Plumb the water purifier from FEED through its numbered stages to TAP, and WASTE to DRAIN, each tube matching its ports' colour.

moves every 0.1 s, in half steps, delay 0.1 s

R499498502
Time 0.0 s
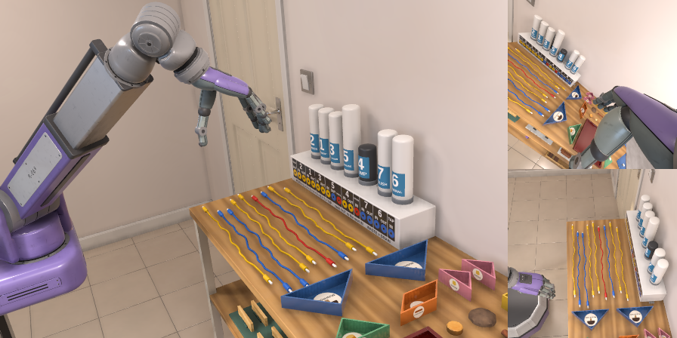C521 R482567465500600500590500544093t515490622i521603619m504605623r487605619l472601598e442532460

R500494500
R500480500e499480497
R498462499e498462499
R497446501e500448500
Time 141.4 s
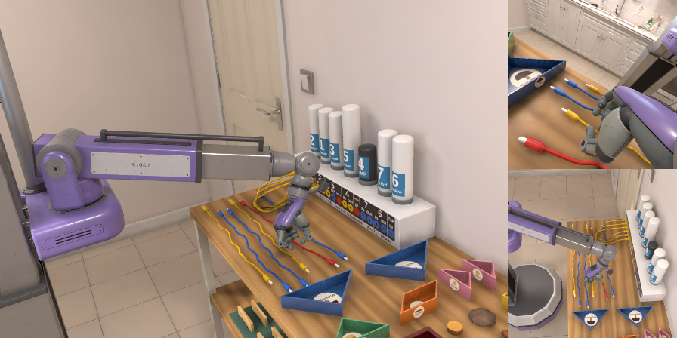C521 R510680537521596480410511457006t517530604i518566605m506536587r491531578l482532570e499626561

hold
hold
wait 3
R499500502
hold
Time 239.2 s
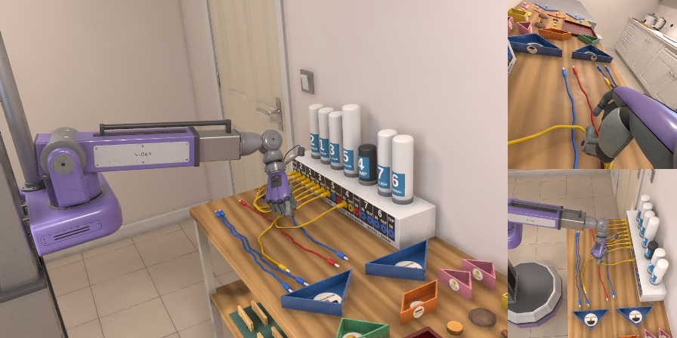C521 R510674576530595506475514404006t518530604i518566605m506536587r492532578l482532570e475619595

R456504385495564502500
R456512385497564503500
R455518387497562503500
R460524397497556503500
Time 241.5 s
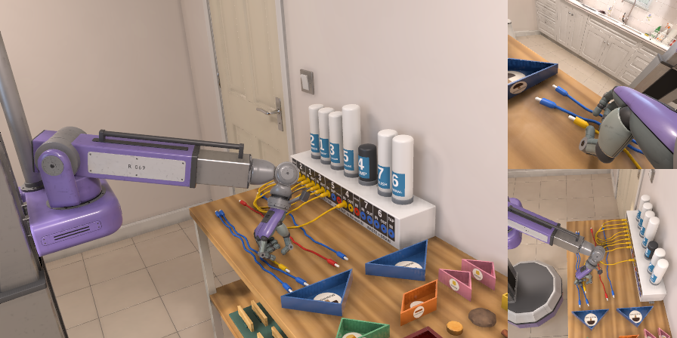C521 R498683534521596481417508445006t518530604i518566605m506536587r492532578l482532570e484629562

R508522497
R511512504
R514506509
R514504509501500498500
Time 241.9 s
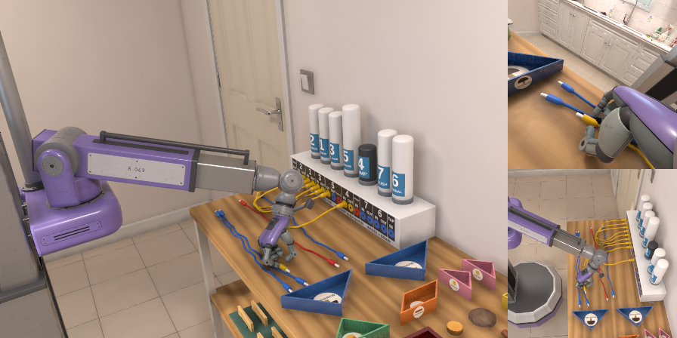C521 R500688533521596480417507444006t518530604i518566605m506536587r492532578l482532570e487633561

R511508506503500497500
R505512504504500495500
R502514501
hold
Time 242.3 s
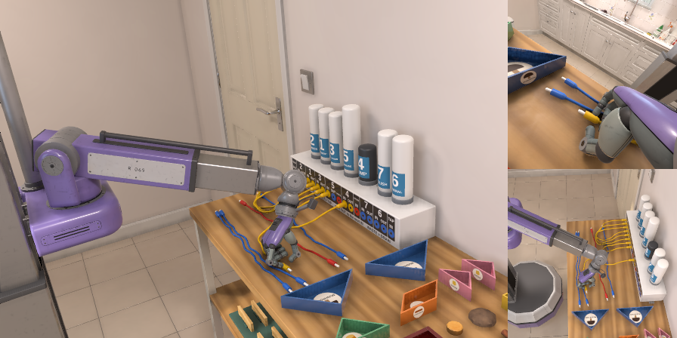C521 R502689534522596482417509445006t518530604i518566604m506536587r492532578l482532570e488633561

R502508501503500499500
Rt500504500i499502502
Rt500505500
hold
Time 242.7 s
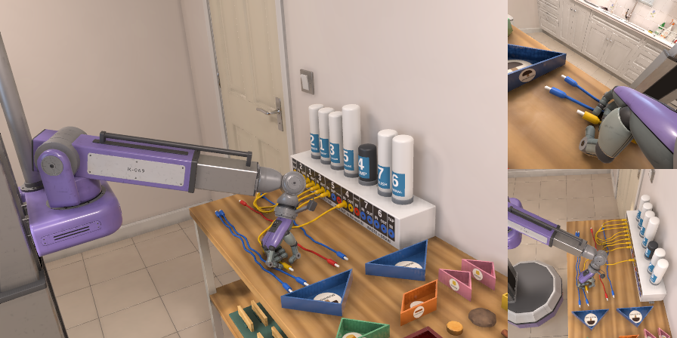C521 R502690534523596483417510445005t518531604i518567604m506536587r492532578l482532570e487634561

Rt500503500
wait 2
Rt500501500
Rt500501500
Rt500502500
hold
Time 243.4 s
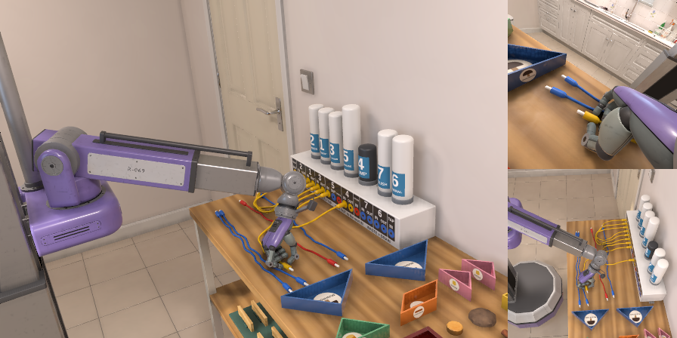C521 R502690534523596482417510445000t518536604i518567604m506536587r492532578l482532570e487634561

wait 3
Rt500501500
Rt500498499
Rt501504496i501493498m500499498r500499498l501500499
Rt500497500i500500501m500500501r499500500l500500501
Rt500501501i500497501m500500501
Rt500502499i501495498m500501500r500500499l500500501
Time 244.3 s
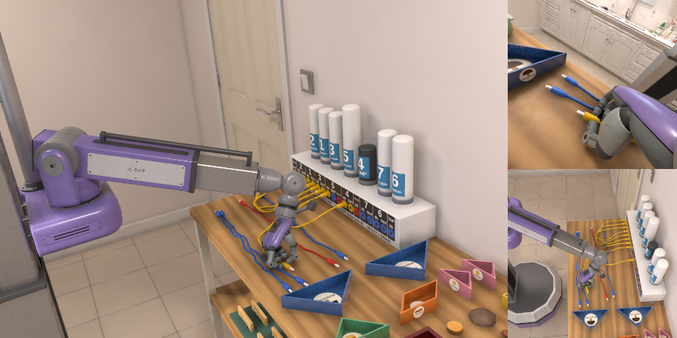C521 R502690534523596483417510445000t518537603i518564604m506536586r491531578l482532570e487634561

Rt502514491i503484491m500499496r501499496l501500497
Rt503523482i505477482m500498496l502499496
Rt503520485i504480486m500498496r500499496
Rt503523483i504480486m500498496r500499496l502500496
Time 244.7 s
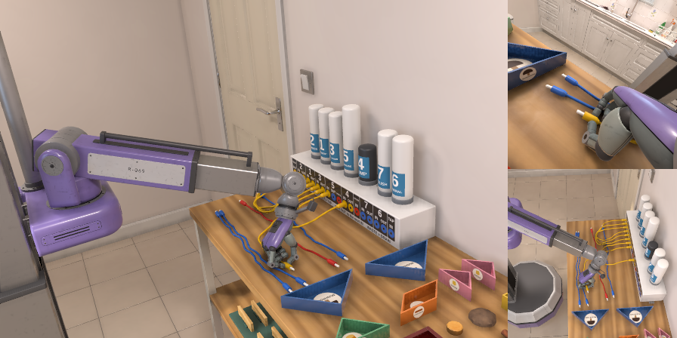C521 R502691534523596483417510445000t518538604i520559601m506535583r492531575l482531567e487634561

Rt503524481i503482488m500498496r500499496l502500496
Ri504481488m500499496r500499496
Rt504524479i504481486m500499496r500499496l501499496
Rt504525477i504479484m500499496r500499496l500499496
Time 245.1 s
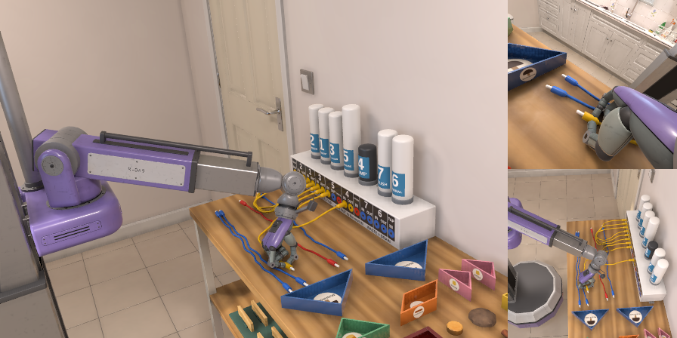C521 R502690534523596483417510445000t518539604i520559602m507533579r492530572l484531563e487634561

Ri505479484m500499496r500499496
R498496499m500499496r500499496l500500498
R498490499m500500496r500499496l500501498
R498478499
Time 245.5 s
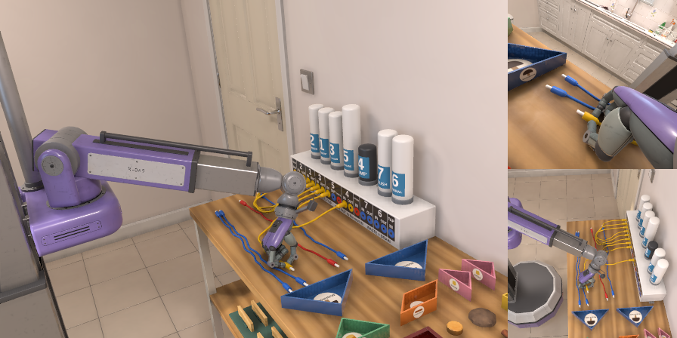C521 R502690534523596483417510445000t518539604i519560602m507532574r492528567l483530559e487633561

R500466500
R502452505500496500500t504525476m500500498r500501498
R508444512501490498500
R516444525501476496500
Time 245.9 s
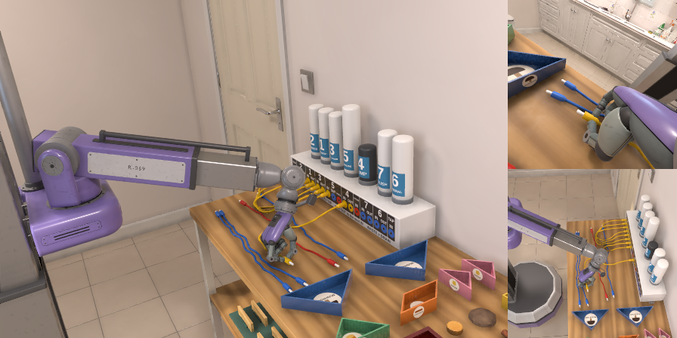C521 R502685535523596483418510444000t518539604i519560602m507532572r492528565l483531557e487629561

R526450540501464496500i505479485r499501498
R535462554504452495500
R542472563506444496500
R545482568506440496500
